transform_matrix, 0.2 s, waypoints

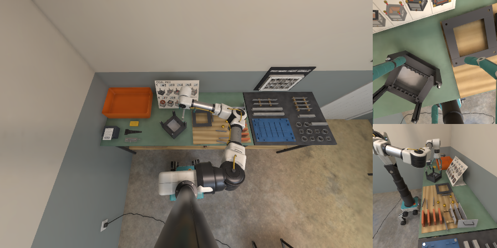R 544 -36 999, 0 0 -100, -76 -66 0, 137, tips 0 -75 200, 65 38 199, -65 37 199. Base. Camera 36 -13 1975, 39 -2 -92, -7 -100 0
matrix: 0.655 -0.755 -0.003 0.544 -0.755 -0.655 0.001 -0.036 -0.002 0.002 -1.000 0.999; gripper: 0.137; thumb: 0.000 -0.075 0.200; index: 0.065 0.038 0.199; middle: -0.065 0.037 0.199
base: 0.000 0.000 0.000

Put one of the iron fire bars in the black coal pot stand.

matrix: 0.656 -0.755 -0.003 0.544 -0.755 -0.656 -0.001 -0.035 -0.001 0.003 -1.000 0.999
base: -0.013 -0.040 0.000
